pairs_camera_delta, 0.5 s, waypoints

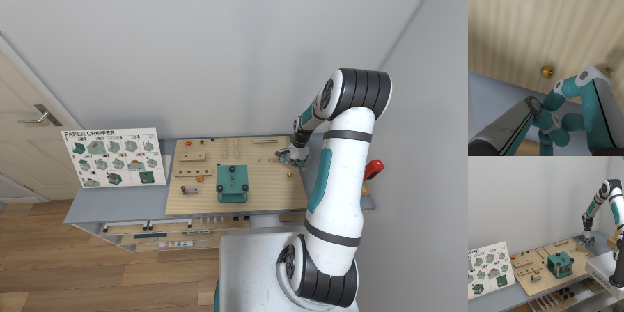R 291 51 967, 3 70 71, 60 -58 55, 39, tips 0 28 100, 9 -3 119, 16 22 108, -16 22 109, -9 -3 118. Base. Camera 905, 0 -59 -81

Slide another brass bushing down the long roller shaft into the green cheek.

position x=-7 y=-11 z=+20 rotation rx=-21.8 ry=-30.8 rz=-27.2 thumb thumb_x=+0 thumb_y=+0 thumb_z=+1 index index_x=+2 index_y=-1 index_z=+6 middle middle_x=-1 middle_y=-1 middle_z=+1 ring ring_x=+0 ring_y=-1 ring_z=+1 little little_x=-1 little_y=-1 little_z=+6 | base forward=+0 left=+0 turn_left=+0.0
